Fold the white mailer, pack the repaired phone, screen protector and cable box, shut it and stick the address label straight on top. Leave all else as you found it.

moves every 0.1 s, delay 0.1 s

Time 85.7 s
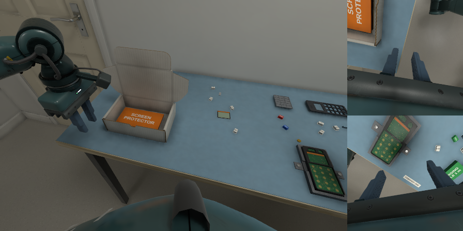C546 R625587297500600500587500549082e634536222 L444581320500600500475500403029e380543283 E504546

R556508500500533500497
R555512501500532500500
R553519500500531499500
R549529501500525499500
R542535501500516500500
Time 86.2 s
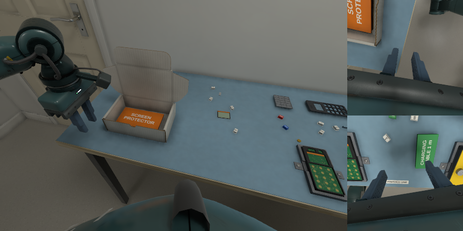C546 R659597296500600499599500486079e635537226 L444581320500600500475500403029e380543284 E504546

R524524501501507499500
R507509501501502499500
hold
hold
hold
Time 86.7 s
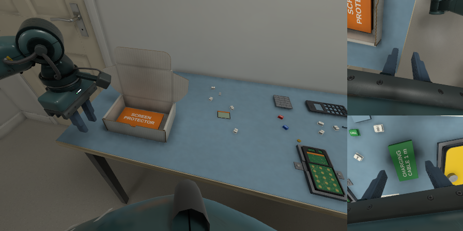C546 R665603296500600500598500479079e635538228 L444581320500600500475500403029e380543284 E504546

hold
R499500501
R499500502
hold
hold
hold
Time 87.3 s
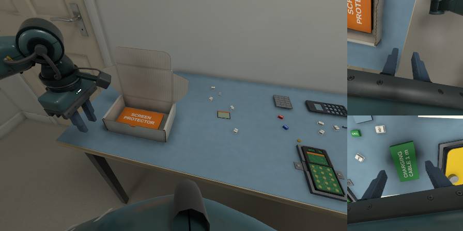C546 R665603297500600500598500480079e635538229 L444581320500600500475500403029e380543284 E504546

R500513499500500500497
R500526497
R501526497
R500518498
R500509499500500500500
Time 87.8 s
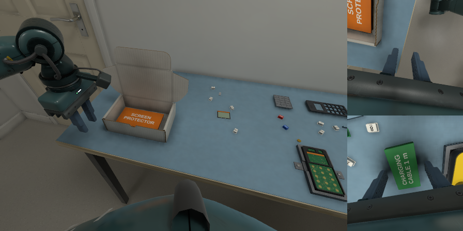C546 R665613296500600500598500479076e635539230 L444581320500600500475500403029e380543284 E504546

R500503500
R500500501500500500497
R500500500500500500497
R500500500500500500497
R500500500500500500497
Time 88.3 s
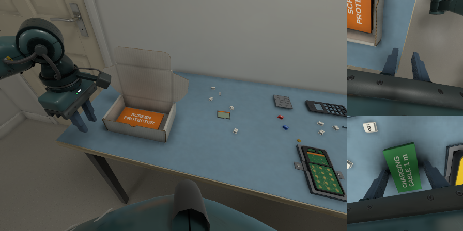C546 R665614296500600500598500479073e635539230 L444581320500600500475500403029e380543284 E504546

hold
R500500500500500500497
hold
R500500500500500500497
hold
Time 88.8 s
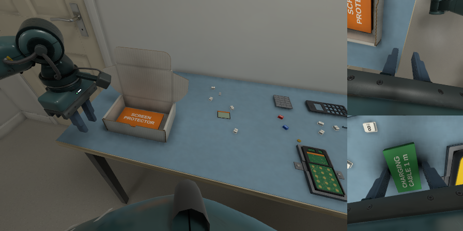C546 R665614296500600500598500479064e635539230 L444581320500600500475500403029e380543284 E504546

R500500500500500500497
hold
R500500500500500500497
hold
R500500500500500500497
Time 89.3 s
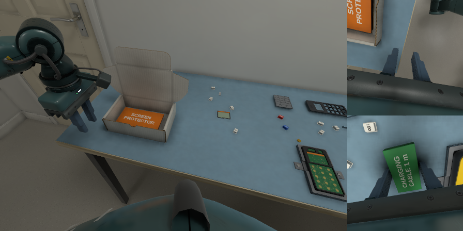C546 R665614296500600500598500479058e635539230 L444581320500600500475500403029e380543284 E504546

hold
R500500500500500500497
hold
R500500500500500500497
hold
R500500500500500500497
R500500500500500500497
R500500500500500500497
R500500500500500500497
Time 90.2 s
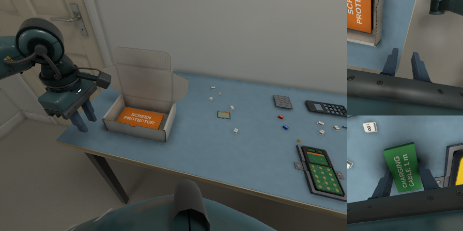C546 R665614296500600500598500479051e635539230 L444581320500600500475500403029e380543284 E504546

R500498500500500500497
R500490500500500500497
R500480500500500500497
R500468499500500500497
R500459499500500500497
R500456499500500500497
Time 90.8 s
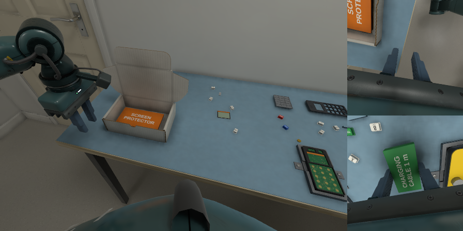C546 R665603296500600500598500479051e635537227 L444581320500600500475500403029e380543284 E504546

R499460500500500500497
R500476500500500500497
R500492500499500500497
R500499500499500500497
R500500500500500500497
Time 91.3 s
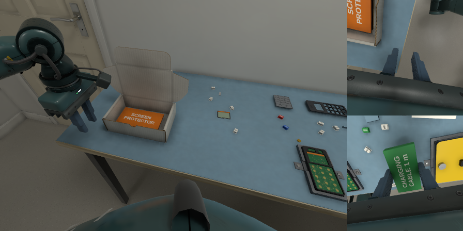C546 R665589296500600500598500480051e635537227 L444581320500600500475500403029e380543284 E504546

R496500501500498500497
R476498505500487500497
R456496508500475500497
R447495508500470500500
R445495509500470500500
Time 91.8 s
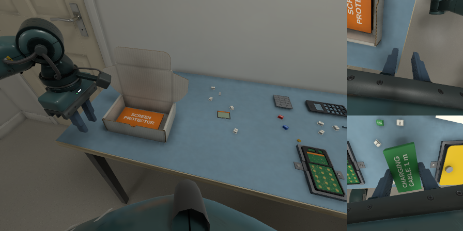C546 R652588298501600500600499505051e635536225 L444581320500600500475500403029e380543284 E504546

R446495510500470501500
R446496509500469501500
R445496509500469500500
R445495509500470500500
R445495510499470500500
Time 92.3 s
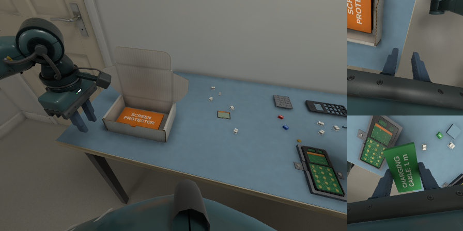C546 R622586303501600500580499560051e635537230 L444581320500600500475500403029e380543284 E504546

R446495510499470500500
R446495509500470501500e497501531 Le499500500
R446495509500470501500e495499534
R446494509500470500500e493499539
R445495509500469500500e488502543
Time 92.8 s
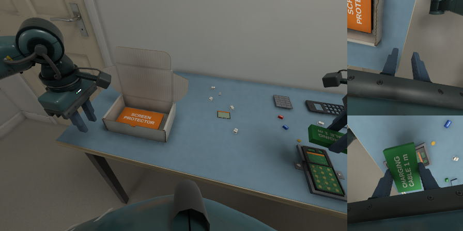C546 R591583308500600500534500594051e632538249 L444581320500600500475500403029e380543284 E504546

R446495509500470500500e485501545
R450496508500472501500e483501541
R469497505500483501500
R490499502
R500500500500500500497
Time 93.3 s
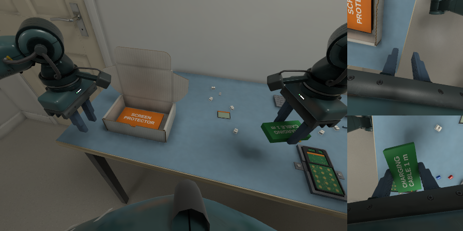C546 R568581312500600500489500599051e626539266 L444581320500600500475500403029e380543283 E504546

R501500500500500500497
R500500500500500500497
R500500500500501500497
R501500500500501500497
hold
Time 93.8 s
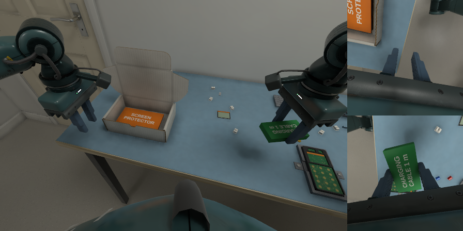C546 R568581312500600500490500599051e626539266 L444581320500600500475500403029e380543284 E504546

R500500500
R500500500500500500497
hold
R500500500500500500497
R501500499500500500497
R501500499500500500497
hold
R500500500500500500497
R500500500500500500497
R500500500500500500497
R500500500500500500497 B500503499
R500500500500500500497 B501507497
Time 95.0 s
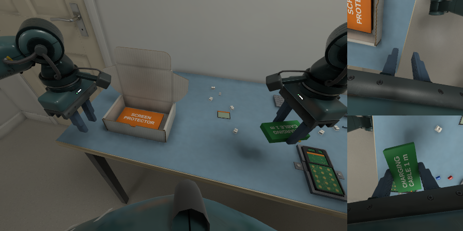C546 R569581312500600500490500599051e626539266 L444581320500600500475500403029e380543284 E504546

B502512495
B503516493
B503521491
B503525489
B504528488
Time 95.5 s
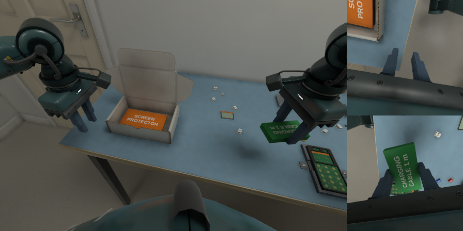C546 R569581312500600500490500599051e625539265 L443581320500600500475500403029e379543284 E504546

B505530487
B505533485
B505535484
B506536484
B506536485
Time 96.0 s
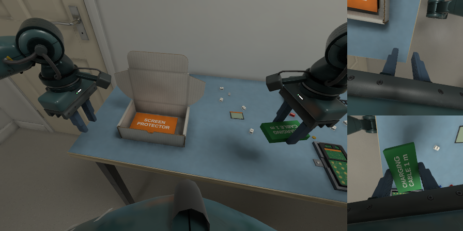C546 R569581312500600500490500599051e625539265 L444581320500600500475500403029e379543285 E504546

B506536485
B505535484
B505534485
B505532486
B504529488
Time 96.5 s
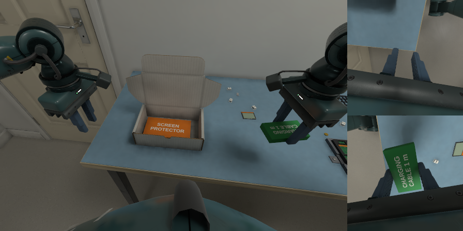C546 R569581312500600500490500599051e626539266 L444581320500600500475500403029e380543284 E504546

B504525489
B503521490
B503517492
B502513495
B501508497
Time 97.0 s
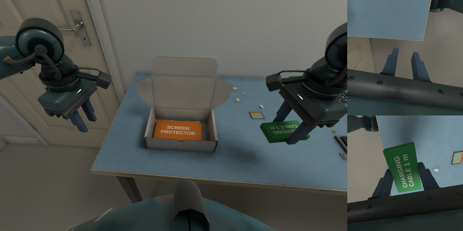C546 R569581312500600500490500599051e626539266 L444581320500600500475500403029e380543284 E504546

R500500500500500500497
R501500500500500500497
R501500500500500500497
R500500500500500500497
R499500500500500500497
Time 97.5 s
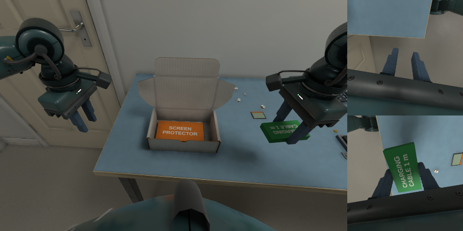C546 R569581312500600500490500599051e626539266 L444581320500600500475500403029e380543283 E504546

R500500500500500500497
R500500500
R500500500500500500497
R500500500500500500497
R500500500500500500497
R500500500500500500497
R500500500500500500497
R500499500500500500497
R500499500500500500497
R500500500500500500497
R500500500500500500497
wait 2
R477504509500501500497 L473500502
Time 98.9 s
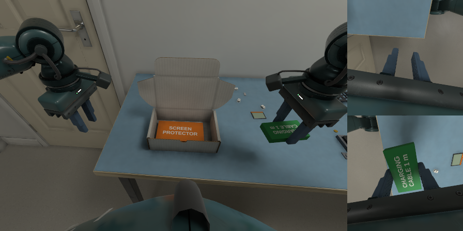C546 R569581312500600500490500599051e626539266 L444581320500600500475500403029e380543284 E504546

R453509517500503500497 L451500504
R443510520500504500500 L463500502
R445510520500505501500 L488500500
R447511520500506501500
R446511520501506500500
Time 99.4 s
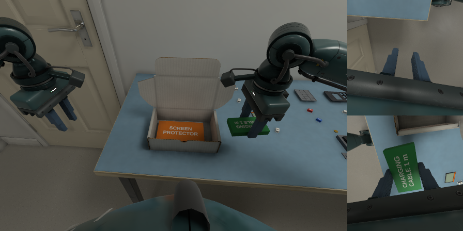C546 R543586321500600499497501600051e606542290 L430581321500600500475500403029e374542273 E504546

R445510519501505500500
R445510520501505501500
R446510520501504501500
R450509518
R469506512500501500497
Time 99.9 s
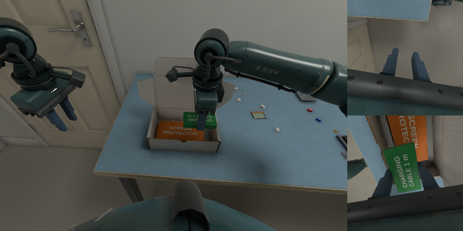C546 R514591332500600500506500600051e580544304 L430581321500600500475500403029e374542273 E504546

R490502505500500501497
hold
hold
R500500500500500500497
R500500500500500500497
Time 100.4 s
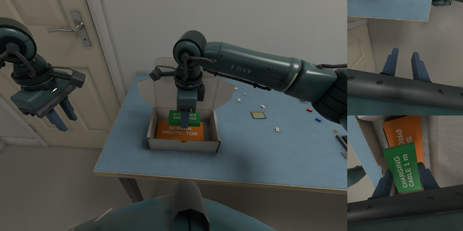C546 R508592334500600500506500600051e577544305 L430581321500600500475500403029e374542273 E504546

R500500500500500500497
R500500500500500500497
R500499500500500500497
R500499500500500500497
R500500500500500500497
R500500500500500500497 L500499500
hold
R500500500500500500497
R500500500500500500497
R500500500500500500497
R500500500500500500497
R498507499500500500497
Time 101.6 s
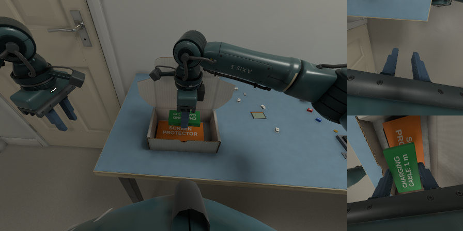C546 R508592334500600500506500600051e577544305 L430581321500600500475500403029e374542273 E504546

R495519498500500500497
R495527499
R497530500
R499527500
R500521500
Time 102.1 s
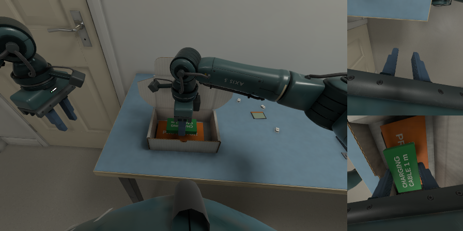C546 R507605333500600500506500600051e576551304 L430581321500600500475500403029e374542273 E504546

R501513500
R500506500
R500501500500499500510
hold
hold
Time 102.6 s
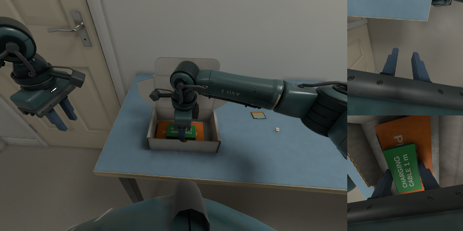C546 R507609333500600500505500600061e576553304 L430581321500600500475500403029e374542273 E504546

hold
hold
hold
R500488500 L512481513500499500540
R500476499 L525464525499497499540
R501471499 L528464525493488497540e525483540
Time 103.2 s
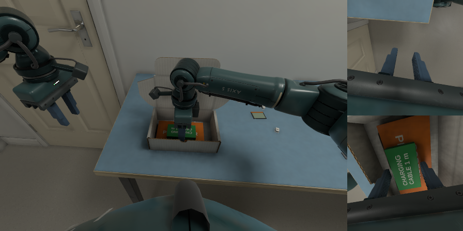C546 R507603333500600500505500600061e576550304 L437571328501600498480498402045e379541282 E504546

R501470498500500500529e501491501 L524473519488479495540e523474529
R503460494e504477501 L524477519486474494540e522470523
R507451491500502500500e507470501 L526481520486473493540e523475522
R508450492500509500500 L528484522486474493540e524484521
R507457492499516500500 L529488523486474494533
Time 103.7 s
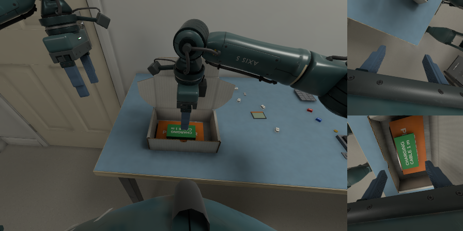C546 R509581330499600500511500599088e579538305 L450560338518596476521473406086e392528296 E504546

R505461495499523500500e505466497 L530492524485474494500
R504464498500528500500e502459496 L531495524486474493500
R503465500500531500500e500464495 L531496525486473493500
R502466502499531500500e498472495 L532496526486473494500
R502467506499531500500e495472495 L532496526486474494500
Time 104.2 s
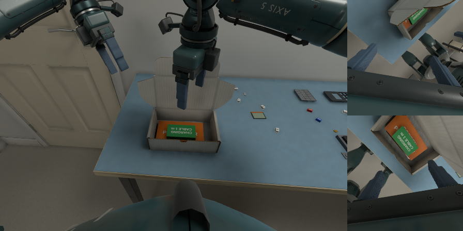C546 R511561329500600500559500580090e580520302 L467557351544583466557445439110e407528306 E504546

R501467510500531500500e494470493 L530496524487476494500
R501472517500531500500e490476495 L518497515492485496500
R501478524500530500500
R501487530500530500500
R501494533500530500500
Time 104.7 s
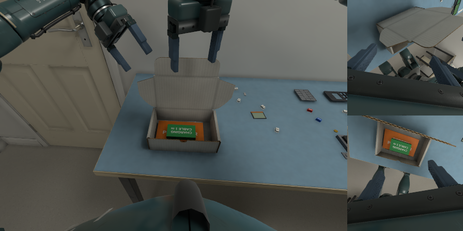C546 R512547340500600500594500533090e573509301 L475555358557576467565434461110e413529310 E504546

R502499535500530500500
R502502532500528500500
R501502519500517500500
R500501507
R500500501501500500500
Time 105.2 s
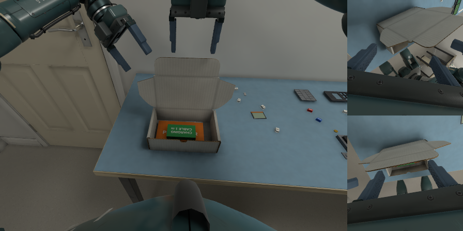C546 R513547353500600499600500494090e565510302 L475555358556576467565435461110e413529309 E504546

hold
R501501500
R505508502500500500500
R509515503500501500500
R507514499
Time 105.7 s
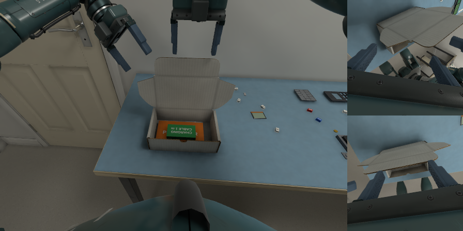C546 R515551354500600500600500494090e567511303 L475555358556576467565435461110e413529309 E504546

R502509495
R499505494 L500500500
R499506493
R499508488
R499510483
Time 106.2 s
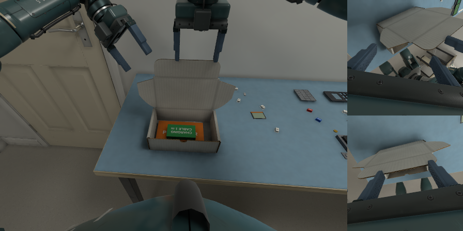C546 R515552350501600501600500494090e571512302 L475555358556576467565435461110e413529310 E504546

R499514482
R499519484
R499525486
R499532488
R499536493
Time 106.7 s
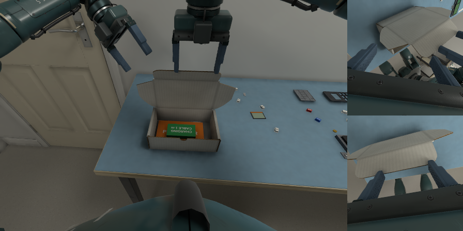C546 R515559341501600500600499494090e578514302 L475555358556576467565435461110e413530310 E504546

R499529495
R499523497
R499520499
R499513501
R499503501
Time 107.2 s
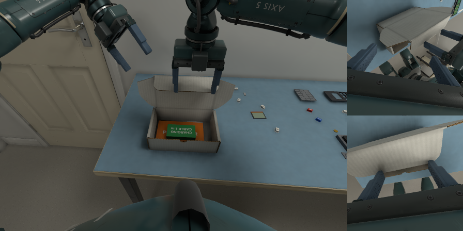C546 R514570339500600500600500494090e580519302 L475555358556576467565435461110e413529310 E504546

R499482499
R501464499500499501520
R510460499500498503500
R520465501499496507500
R530477502498492513500
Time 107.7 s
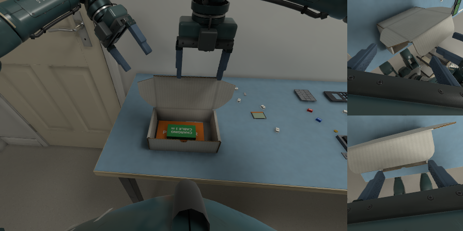C546 R520552339492600499600508499098e584513299 L475555358556576467565435461110e413529310 E504546

R535489504497488519500
R537496506496486521500
R536499508496486521500
R531505514497486521500
R526512521497486521500
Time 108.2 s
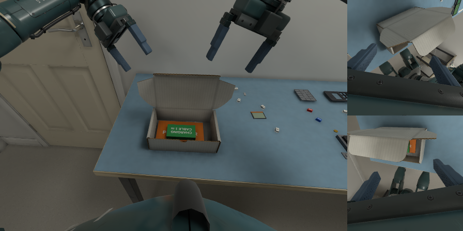C546 R539552344456588485586547522110e602525292 L475555358556576467565435461110e413529310 E504546

R522517526496485521500
R518517525497486519500
R510512515499492512500
hold
hold
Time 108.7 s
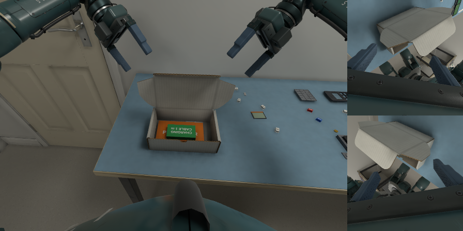C546 R546558352439575474568566531110e598534296 L475555358556576467565435461110e413529309 E504546

R499499500500500499500
hold
hold
R490507497501499499500 L509506495501500501500
R480514494501497497500 L518512489502502502500
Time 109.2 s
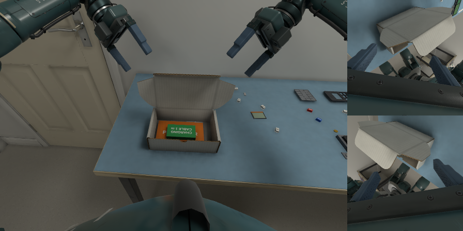C546 R544559352440576474569565532110e598534296 L477556357556576467565435460110e413530309 E504546

R478517492501497497500 L520514487502503503500
R479515493502498497500 L519513489502502502500
R483512494502498498500 L517510491501501502500
R487509495502498498494 L512508493502502502495
R493508495504496493500 L506507493505505507500
